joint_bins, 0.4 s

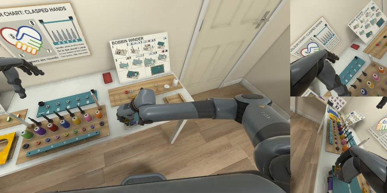R joints 50 43 -79 118 47 -46 16, 424 68 68, 0 0 -100, 27 96 0, 15, tips 16 33 123, 25 64 125, 6 64 124, -13 42 57. L joints 3 58 22 131 59 -96 24, 479 400 324, 0 1 -100, -100 -1 0, 96, tips 17 13 122, 29 -106 123, 6 -107 125, -18 -107 121. Torso joints 704. Base. Head -5 52. Camera 125 -6 646, 61 -5 -79, -9 -100 0

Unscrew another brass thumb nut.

128 128 128 128 128 128 128 53 125 105 136 129 142 131 128 140 132 128 128 128 128 128 128 128 128 128 128 255 128 128 128 128 128 128 128 128 128 128 128 128 128 128 128 128 128 128
